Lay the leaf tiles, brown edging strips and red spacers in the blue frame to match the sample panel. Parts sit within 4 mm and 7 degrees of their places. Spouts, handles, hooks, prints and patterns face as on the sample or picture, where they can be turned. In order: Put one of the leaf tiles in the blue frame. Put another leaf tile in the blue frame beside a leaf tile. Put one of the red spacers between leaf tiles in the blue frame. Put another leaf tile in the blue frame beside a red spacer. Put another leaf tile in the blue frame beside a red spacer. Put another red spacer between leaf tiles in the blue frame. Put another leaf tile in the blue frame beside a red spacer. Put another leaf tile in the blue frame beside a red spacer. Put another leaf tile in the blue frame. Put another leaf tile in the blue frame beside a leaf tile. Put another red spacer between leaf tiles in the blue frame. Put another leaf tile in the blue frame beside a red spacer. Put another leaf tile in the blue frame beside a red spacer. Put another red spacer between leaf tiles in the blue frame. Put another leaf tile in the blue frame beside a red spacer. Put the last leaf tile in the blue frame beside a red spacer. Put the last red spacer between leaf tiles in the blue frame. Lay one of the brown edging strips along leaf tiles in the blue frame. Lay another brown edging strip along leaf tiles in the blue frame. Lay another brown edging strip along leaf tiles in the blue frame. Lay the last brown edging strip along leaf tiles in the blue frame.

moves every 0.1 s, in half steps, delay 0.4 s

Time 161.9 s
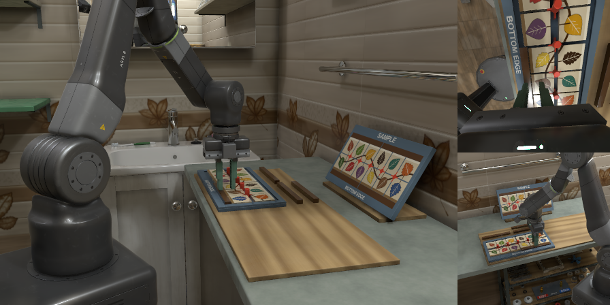C513 R499586513500600500598500522021e454454477

R528476504
R553478510500500500504
R577488514
R598496517
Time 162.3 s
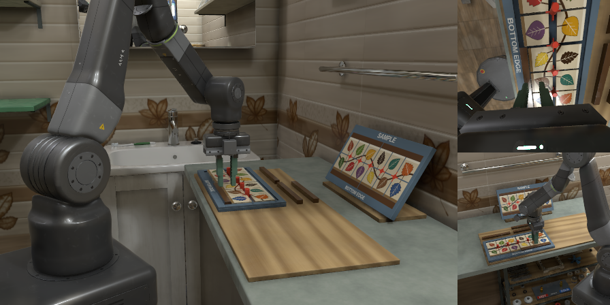C513 R500582513500600500598500522021e453453475

R608504518
R608510518
R593516515
R573520512
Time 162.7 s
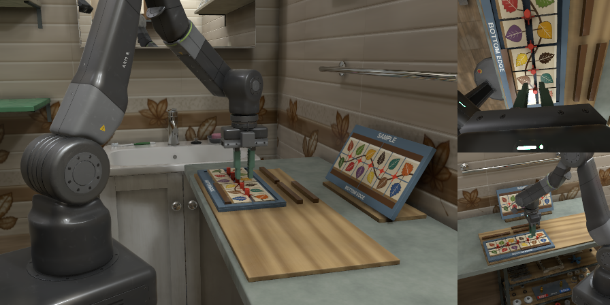C513 R516579516500600500598500521025e461457478

R545516507
R520512504
R506506502
hold
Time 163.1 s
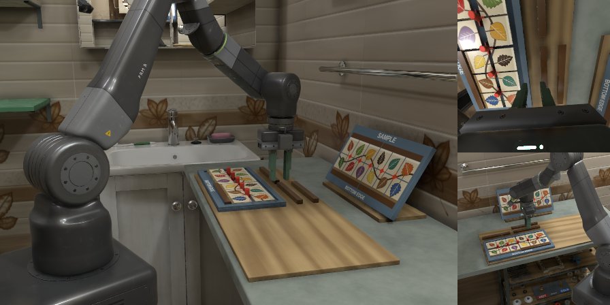C513 R537583520499600500598501522025e475466484

hold
hold
hold
hold
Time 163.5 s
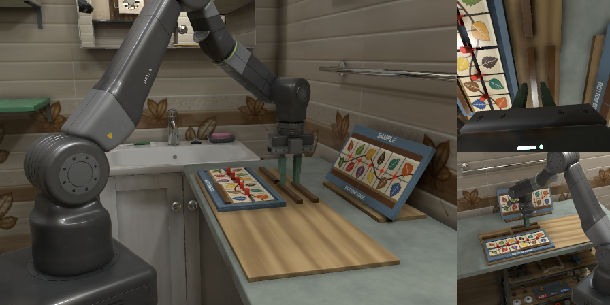C513 R540585521500600500598500522025e477468485

R496498498
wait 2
R500498500
hold
R498500498
R498510500500498500500
